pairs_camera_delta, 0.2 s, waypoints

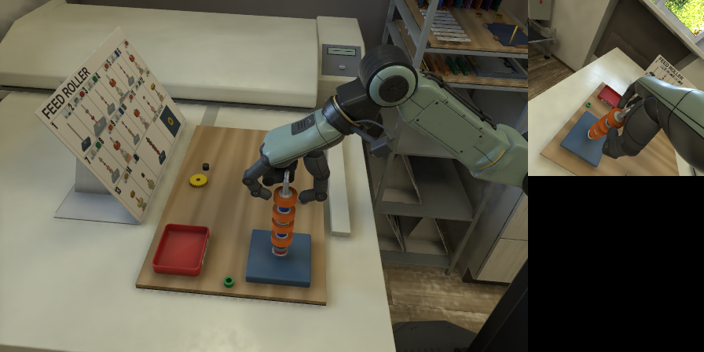R 36 40 725, -7 78 62, -100 -7 -2, 28, tips 22 23 129, 23 89 131, 8 53 78, -13 51 69. Base. Camera 663, 3 -77 -64

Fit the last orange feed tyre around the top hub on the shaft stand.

position x=+0 y=+0 z=+0 grip=+2 thumb thumb_x=+0 thumb_y=-1 thumb_z=-1 index index_x=-1 index_y=+2 index_z=-1 middle middle_x=+0 middle_y=-1 middle_z=+10 ring ring_x=+0 ring_y=-1 ring_z=+7 | base forward=+0 left=+0 turn_left=+0.0
